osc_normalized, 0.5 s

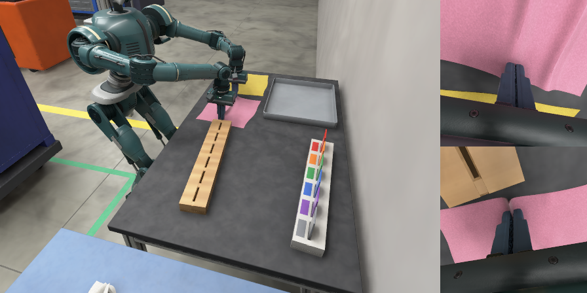R 531 -30 22, -1 0 -100, -99 -16 1, 2. L 501 181 24, 0 1 -100, -99 -16 0, 0. Base. Camera 983 -934 654, -36 70 -62, 89 45 0

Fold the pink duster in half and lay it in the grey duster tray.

[0.000, 0.000, 0.000, 0.000, 0.000, 0.000, 1.00, -0.001, -0.001, -0.036, 0.000, 0.000, 0.000, -0.04, 0.000, 0.000, 0.000]
